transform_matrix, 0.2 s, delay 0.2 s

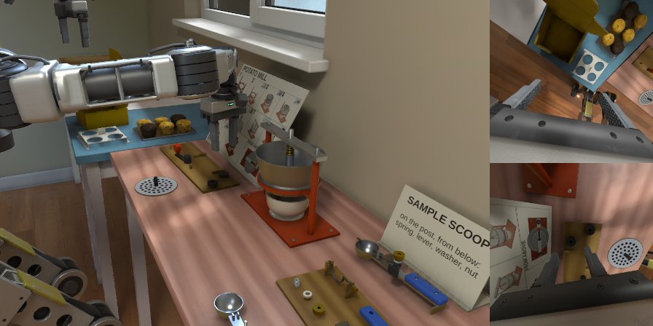R 521 -165 103, 0 0 -100, -100 -9 0, 47. L 380 420 299, 0 0 -100, 16 -99 0, 110. Base. Camera -92 -1003 494, 58 71 -39, 78 -63 1
right matrix: 0.088 -0.996 -0.001 0.521 -0.996 -0.088 0.004 -0.165 -0.004 0.001 -1.000 0.103; gripper: 0.047
left matrix: 0.987 0.160 -0.002 0.380 0.160 -0.987 -0.003 0.420 -0.002 0.003 -1.000 0.299; gripper: 0.110
base: 0.000 0.000 0.000

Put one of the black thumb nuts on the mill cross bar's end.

right matrix: 0.092 -0.996 -0.001 0.521 -0.996 -0.092 0.001 -0.161 -0.001 0.001 -1.000 0.057
left matrix: 0.987 0.160 -0.002 0.380 0.160 -0.987 -0.004 0.420 -0.002 0.003 -1.000 0.299
